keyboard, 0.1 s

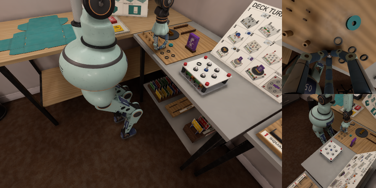R 113 454 755, 0 100 0, 48 0 -88, 11, tips 0 -13 146, 12 7 145, -12 7 145. Base. Camera 1278, 1 77 64, 100 -2 0

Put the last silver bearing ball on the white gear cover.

> d1 r7 x11
